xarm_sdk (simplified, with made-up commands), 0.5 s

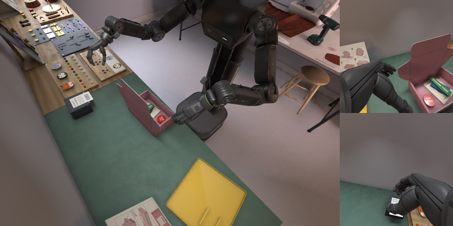R 736 -249 1079, 37 41 -84, 91 -32 25, 31, tips 12 17 105, 18 61 105, 4 60 105, -10 61 102, -23 63 91. L 600 206 1030, 0 -53 -85, -100 -1 0, 81, tips 12 11 103, 18 -89 104, 4 -89 105, -11 -90 102, -24 -88 85. Base. Camera 935 465 1629, -40 -40 -83, -74 67 4
right.set_servo_cartesian([736.0, -249.5, 1078.9, 163.6, -29.4, 78.8])
right.set_gripper_position(324)
right.move_thumb(12.2, 17.4, 104.8)
right.move_index(17.9, 60.9, 105.5)
right.move_middle(3.8, 60.4, 104.8)
right.move_ring(-10.4, 61.0, 101.7)
right.move_little(-22.6, 63.2, 91.2)
left.set_servo_cartesian([600.5, 205.9, 1030.3, 180.0, -31.8, -89.4])
left.set_gripper_position(850)
left.move_thumb(12.3, 10.9, 103.0)
left.move_index(17.5, -89.3, 104.1)
left.move_middle(3.6, -89.4, 105.1)
left.move_ring(-10.6, -89.9, 102.1)
left.move_little(-23.9, -88.4, 85.5)
base.move(0.0, 0.0, 0.0)

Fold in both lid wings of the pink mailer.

right.set_servo_cartesian([704.0, -193.9, 1030.5, 179.8, -32.0, 90.7])
right.set_gripper_position(329)
right.move_thumb(12.1, 17.4, 104.9)
right.move_index(17.9, 61.4, 104.9)
right.move_middle(3.8, 60.4, 104.5)
right.move_little(-22.7, 63.7, 91.2)
left.set_servo_cartesian([600.3, 206.0, 1030.2, 180.0, -31.8, -89.4])
left.move_thumb(12.4, 10.4, 103.0)
left.move_index(17.5, -89.2, 104.2)
left.move_middle(3.6, -89.2, 104.9)
left.move_ring(-10.6, -90.1, 102.0)
left.move_little(-23.5, -87.8, 86.0)
